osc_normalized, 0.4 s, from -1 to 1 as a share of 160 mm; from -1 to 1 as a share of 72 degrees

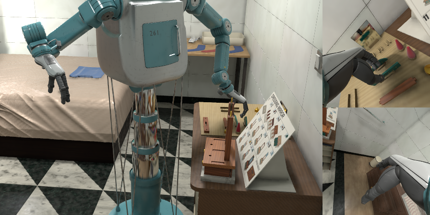R 189 -540 395, -1 1 -100, 100 -1 -1, 96, tips 15 -12 123, 21 106 124, 4 106 125. L 234 441 67, 0 0 -100, -72 -69 0, 29, tips 15 -25 124, 24 -69 126, 7 -69 125. Base. Camera 1310 -1065 832, -69 62 -38, 66 75 1

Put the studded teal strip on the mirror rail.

[0.000, 0.000, 0.000, 0.000, 0.000, 0.000, -1.00, 0.000, 0.000, 0.000, 0.000, 0.000, 0.000, 0.000, 0.000, 0.000, -0.008, -0.003, -0.027, 0.005, -0.001, 0.010, 0.68, 0.001, -0.036, -0.006, -0.006, 0.032, -0.006, 0.000, 0.023, -0.006, 0.000, 0.000, 0.000]
